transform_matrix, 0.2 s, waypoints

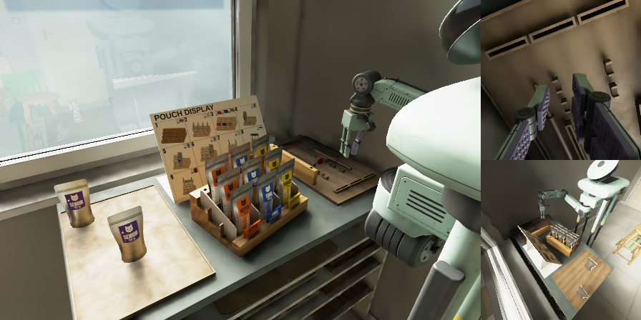R 608 -323 117, 6 -1 -100, 34 94 1, 24. Base. Camera 27 514 585, 74 -48 -48, -54 -84 0
matrix: -0.937 0.345 0.063 0.608 0.344 0.939 -0.013 -0.323 -0.063 0.009 -0.998 0.117; gripper: 0.024
base: 0.000 0.000 0.000

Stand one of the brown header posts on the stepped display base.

matrix: -0.991 0.099 0.093 0.631 0.099 0.995 -0.010 -0.361 -0.093 0.000 -0.996 0.088
